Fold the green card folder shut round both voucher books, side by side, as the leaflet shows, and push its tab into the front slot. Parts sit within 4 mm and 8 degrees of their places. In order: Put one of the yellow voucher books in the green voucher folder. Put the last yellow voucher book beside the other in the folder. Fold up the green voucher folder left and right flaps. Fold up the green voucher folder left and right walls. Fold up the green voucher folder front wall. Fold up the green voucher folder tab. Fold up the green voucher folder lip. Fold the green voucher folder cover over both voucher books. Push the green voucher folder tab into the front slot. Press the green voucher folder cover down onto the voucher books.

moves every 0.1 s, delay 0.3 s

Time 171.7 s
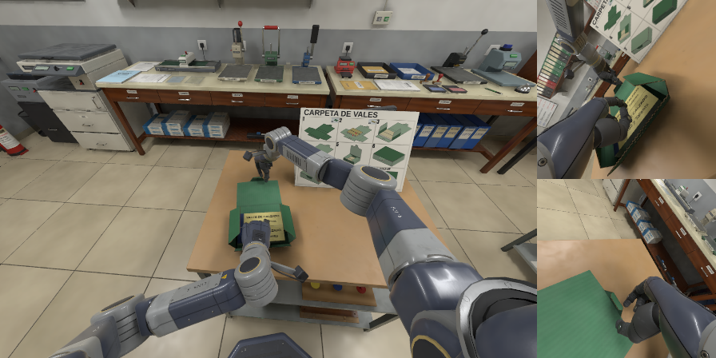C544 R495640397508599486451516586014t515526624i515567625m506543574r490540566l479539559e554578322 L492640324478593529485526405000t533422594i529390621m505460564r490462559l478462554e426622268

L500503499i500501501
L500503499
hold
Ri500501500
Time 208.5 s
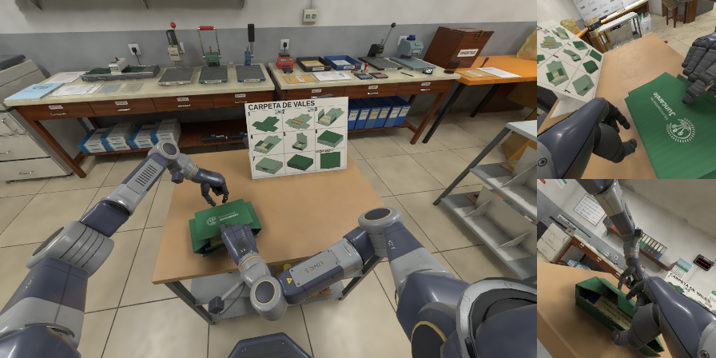C544 R471634325467576556462435566040t515509625i515585626m506544574r490540566l479539559e569600310 L456636361510597476407500462010t515471624i515436625m507456574r490460566l478461560e409588291

L500499499
R501499499 L501499498
R501499500 L502500496
R500498500501500500500i500499500 L502500494
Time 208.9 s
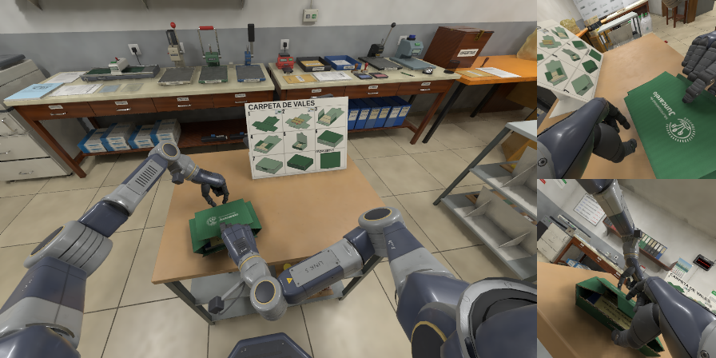C544 R471634325467576556462435566040t515509625i515584625m506544574r490540566l479539559e569600310 L456636360510597476407500462010t515471624i515436625m507456574r490460566l478461560e408588291

R500497501501500501500 L503500492
R500497502 L503500492
R499497503499500500500 L503500493
R498497504499500499500t500502500i500500501 L503500494
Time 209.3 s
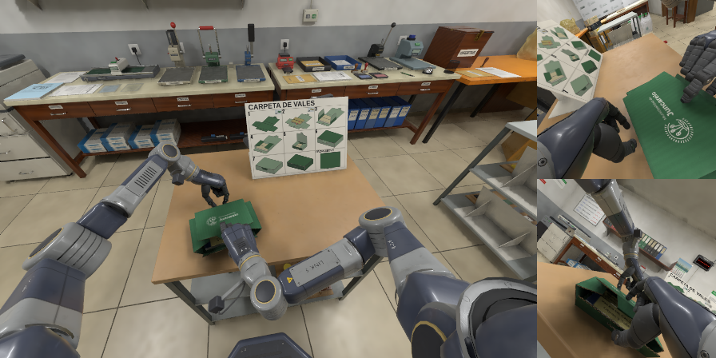C544 R470633325467576557462435565040t515508625i515584625m506544574r490540566l479539559e569600310 L457636359510597476407500462010t515471624i515436625m507456574r490460566l478461560e407589290

R498496505499500499500 L503500493
R498497506498500499500 L503500493
R498498505t500504500i500496500 L503500494
R499499504t501510500i501490499m500500498r500501498l500500498 L502500494t501500501
